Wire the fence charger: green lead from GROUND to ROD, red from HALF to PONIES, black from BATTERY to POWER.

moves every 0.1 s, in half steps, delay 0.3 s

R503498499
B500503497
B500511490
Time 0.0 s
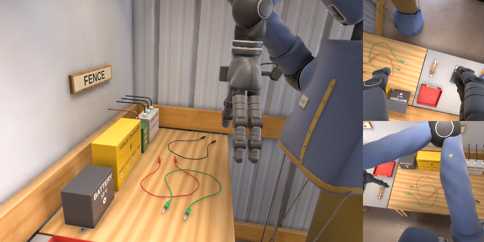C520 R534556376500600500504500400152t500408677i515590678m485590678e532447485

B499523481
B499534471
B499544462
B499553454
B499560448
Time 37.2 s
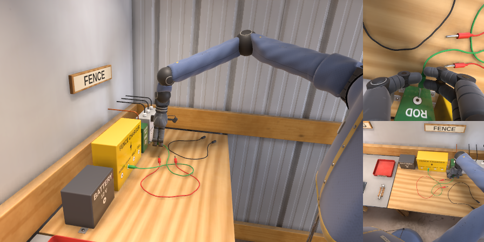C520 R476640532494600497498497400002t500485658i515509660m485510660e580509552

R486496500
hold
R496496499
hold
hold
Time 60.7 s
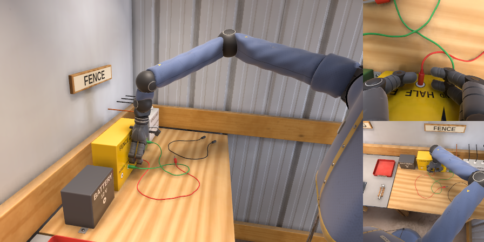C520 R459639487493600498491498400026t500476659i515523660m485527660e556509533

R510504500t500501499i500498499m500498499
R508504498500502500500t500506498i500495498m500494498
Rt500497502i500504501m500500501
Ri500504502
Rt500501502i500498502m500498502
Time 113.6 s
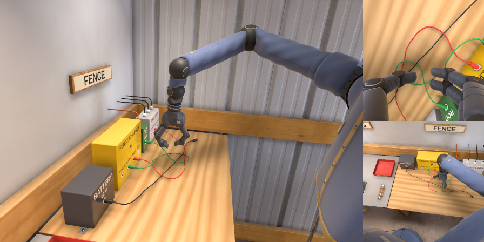C520 R497626507497600504401497484028t500474659i515525660m485525660e587503555

R548496596501546498500e568516535
R548498596503544499500e566514531
R547498598503542499500e566514528
R548496600503542499500e565516525
R549496601501540498500e566514523
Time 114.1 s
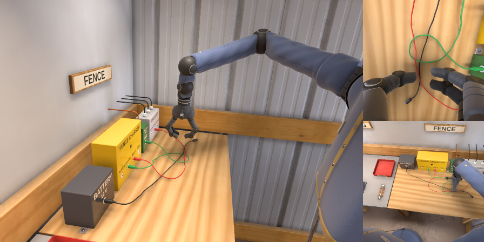C520 R509627533499600506403498526028t500474659i515525660m485525660e606506565

R551500603501538498500e563516521
R551514600503536499500e555520518
R546532592503532499500
R533556569503526499500
R518572537501520498500
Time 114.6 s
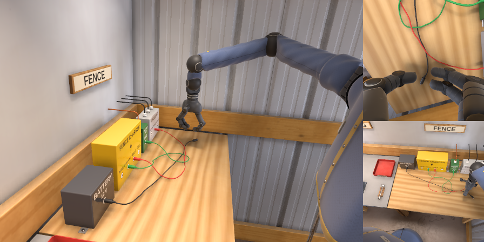C520 R522628560502600506418498558028t500474659i515525660m485525660e623510571

R507570514
R503554502502504501500e492524502
R502526497
hold
R501496496
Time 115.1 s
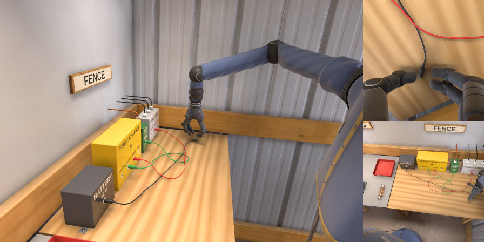C520 R526644570504600506428499569028t500474659i515525660m485525660e625518572

hold
hold
hold
hold
hold
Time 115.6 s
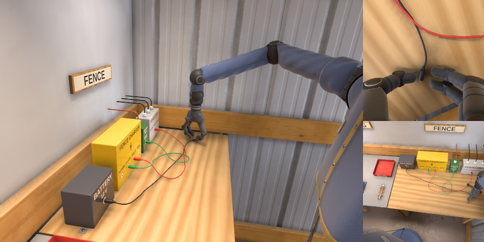C520 R526646570503600506428498569028t500474659i515525660m485525660e625519573

hold
hold
R499494497
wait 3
R502504497
R503514495
R503520495
R503520495502502501500
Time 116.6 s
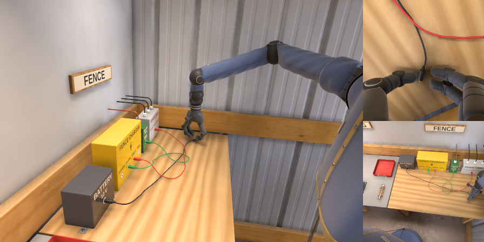C520 R526645570503600506428498569028t500474659i515525660m485525660e624519573

R502516497
R501510498
R499504497
hold
Rt500504500i500496500m500496500
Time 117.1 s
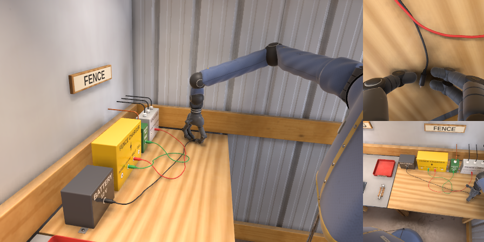C520 R527651570503600507429497570028t500474659i515525660m485525660e624521573

Rt500505500m500495500
Ri500496500m500495500
Rt500503501i500496501m500495500
Ri500496501m500495500
Rt500502501i500496501m500495500
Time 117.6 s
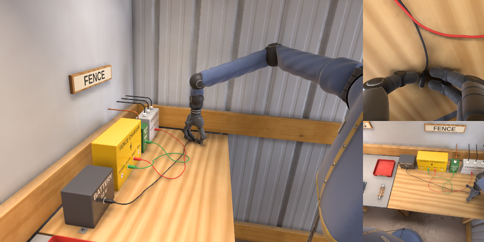C520 R527651570503600507429497570019t500479658i515521659m485521660e624522573

Rt500503500i500495500m500495500
Rt500504500i500495500m500495500
Rt500504500i500495500m500495500
Rt500499500i500495500m500499500
Ri500495500m500500499
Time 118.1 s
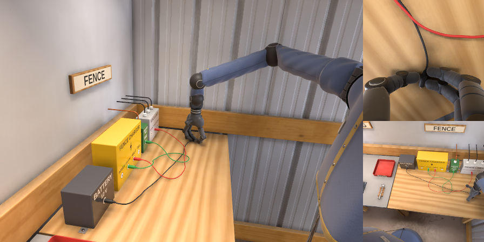C520 R527651570503600507429497570009t500482658i515514660m485514660e624522573

Rt500505497i500497498m500495497
Rt500515492i500491494m500487493
Rt500522486i500485490m500481489
Rt500523485i500482489m500480488
hold
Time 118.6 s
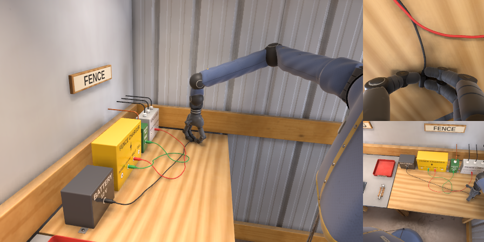C520 R526651570503600507429497570005t500484658i515511659m485512660e624522573

Rt500522485m500479488
hold
Rt500522485i500482489
R501496498
R501482498
R501462496500498500500
R501436491500492500500e508472498
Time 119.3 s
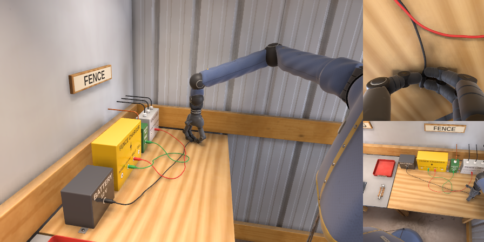C520 R527651570503600507429497570003t500485657i515511659m485512660e624522573

R504420481500486500500
R507420454500478500500
R512432426501472498500
R512460404501466498500e498480496
R513484395499464497500e492488497
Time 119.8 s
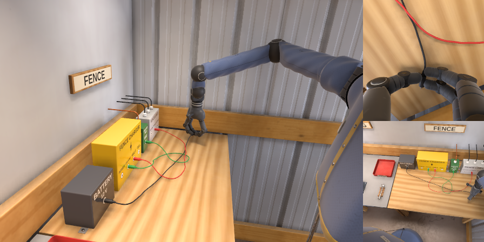C520 R527636565501600507422497563003t500485657i515510659m485512660e628515573

R514498391498462499500e488492497
R516502392498460499500
R517502393498458499500
R516502395498456499500
R515502396498454499500e471496492
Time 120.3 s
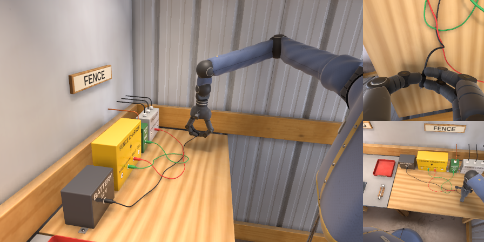C520 R531632540499600508406497534003t500485657i515510659m485512660e626510572

R515500396498454499500e463494490
R515500396498454499500e463494490
R512500397498452499500e459498489
R506500400498452499500e449496482
R493498401498452499500e439496480
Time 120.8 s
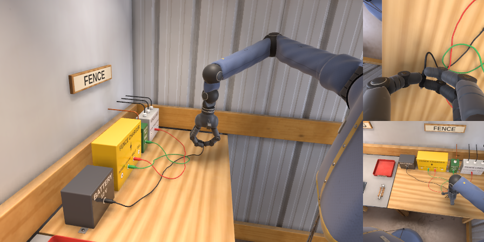C520 R535632513497600507400497493003t500485657i515510659m485512660e617508569

R472500406498452499500e427494472
R452498414498450499500e422494469
R432496429500452500500e421494463
R420492440499452502500e427496462
R415494447499452502500e431498463
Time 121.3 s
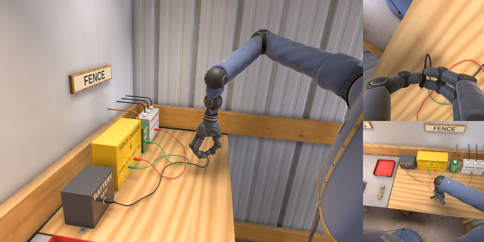C520 R530633489495600505413498451003t500485657i515510659m485512660e597506561

R415494451500454500500e432500461
R410494451500454500500e432498458
R408494447499456502500e432500454
R408492447499458502500e433496449
R411494449500458500500e434498448
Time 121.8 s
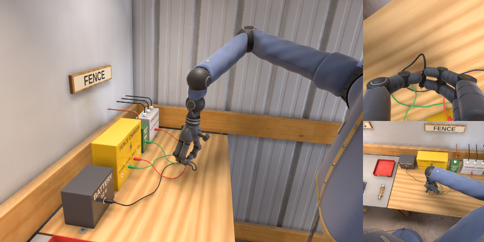C520 R508632475494600502441498419003t500485657i515510659m485512660e577504549

R408492447499460502500e433498442
R406494446501462503500
R405496447501466503500
R404502449501468503500
R410516458500474500500
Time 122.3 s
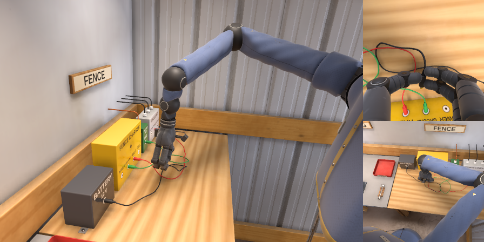C520 R484631461494600499474497403003t500485657i515510659m485512660e558502534

R420530468502482501500e444524440
R441540484501490503500e460528459
R465538495
R483524500
R493506500
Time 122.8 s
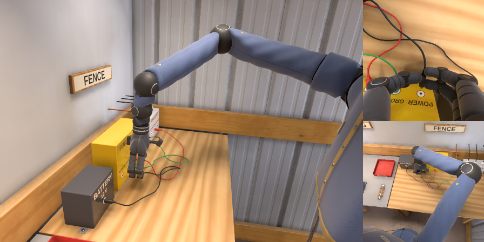C520 R462637452495600498495498400003t500485657i515510659m485512660e543506518

hold
hold
R501498498
hold
hold
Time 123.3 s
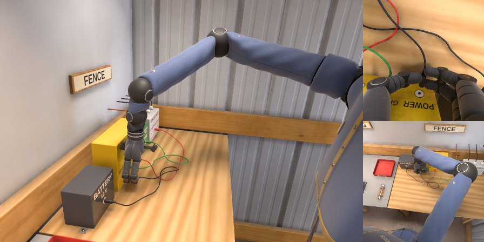C520 R459641452494600498495497400003t500485657i515510659m485512660e542509517

hold
hold
hold
R501498498
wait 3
R498496499500504500500
R493496500501506498500
R490498500501506498500
R488498499
R488498499500502500500
